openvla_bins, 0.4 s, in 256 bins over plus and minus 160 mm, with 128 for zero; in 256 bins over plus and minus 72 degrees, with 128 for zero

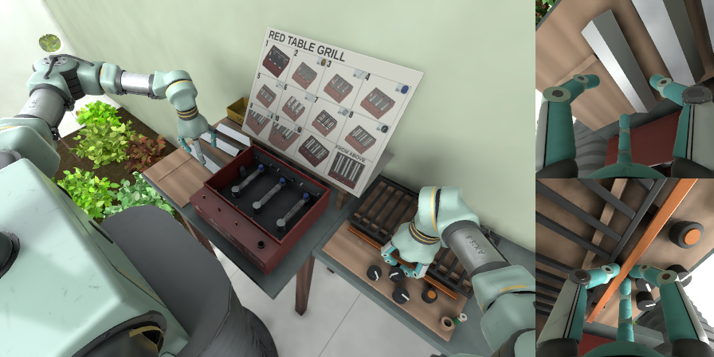R 329 206 660, 7 64 76, -67 60 -44, 15, tips 0 -17 147, 12 8 145, -12 8 145. L -223 -93 903, 6 64 77, 72 -56 41, 80, tips 0 48 147, 42 -24 147, -42 -24 146. Base. Camera 676, -7 -64 -77

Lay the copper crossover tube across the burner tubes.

126 118 116 128 128 128 0 128 128 128 128 128 128 128 128 128 128 128 128 128 128 128 144 128 128 128 128 128 128 128 128 128 128 128 128
